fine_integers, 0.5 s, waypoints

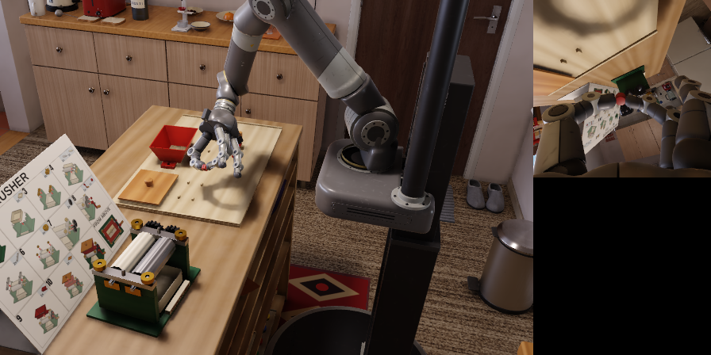R 476 74 128, 2 81 -58, -86 31 40, 13, tips 0 -22 157, 30 95 176, 0 14 160, -30 94 177. Base. Camera 37 1229 877, 19 -82 -53, -97 -25 4
47571,7386,12761,-11967,21251,10786,1257,0,-2156,15749,3034,9476,17614,0,1431,16008,-3034,9401,17653,0,0,0

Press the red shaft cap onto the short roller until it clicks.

49650,22106,11302,-7011,19622,16363,0,0,-1637,15520,3034,9529,17611,0,550,15604,-3034,9498,17654,-2,0,-2
